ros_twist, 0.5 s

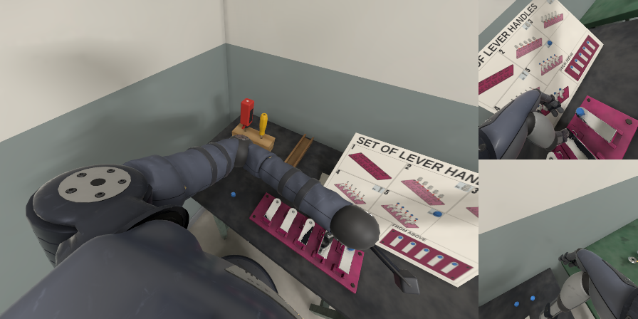R 617 -615 1127, 38 57 -73, 70 -69 -17, 96, tips 15 -12 123, 21 106 124, 4 106 125, -13 107 122, -28 104 102. L 380 -137 966, -1 0 -100, -91 42 0, 32, tips 15 -23 124, 24 -70 125, 7 -71 125, -10 -41 63, -21 -39 56. Base. Head 35 52. Camera 112 41 1459, 50 35 -79, 57 -82 0

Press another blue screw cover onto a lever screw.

right_twist: {linear: {x: 0.000, y: 0.000, z: 0.000}, angular: {x: 0.00, y: 0.00, z: 0.00}}
right_gripper: {position: 0.096}
right_thumb: {thumb_x: 0.000, thumb_y: 0.000, thumb_z: 0.000}
right_index: {index_x: 0.000, index_y: 0.000, index_z: 0.000}
right_middle: {middle_x: 0.000, middle_y: 0.000, middle_z: 0.000}
right_ring: {ring_x: 0.000, ring_y: 0.000, ring_z: 0.000}
right_little: {little_x: 0.000, little_y: 0.000, little_z: 0.000}
left_twist: {linear: {x: 0.085, y: 0.268, z: -0.024}, angular: {x: 0.01, y: 0.00, z: -0.17}}
left_gripper: {position: 0.033}
left_thumb: {thumb_x: 0.000, thumb_y: 0.000, thumb_z: 0.000}
left_index: {index_x: 0.000, index_y: 0.000, index_z: 0.000}
left_middle: {middle_x: 0.000, middle_y: 0.000, middle_z: 0.000}
left_ring: {ring_x: 0.000, ring_y: 0.000, ring_z: 0.002}
left_little: {little_x: 0.001, little_y: 0.000, little_z: 0.008}
cmd_vel: {linear: {x: 0.000, y: 0.000}, angular: {z: 0.000}}
head: {pan: 0.00, tilt: 0.00}
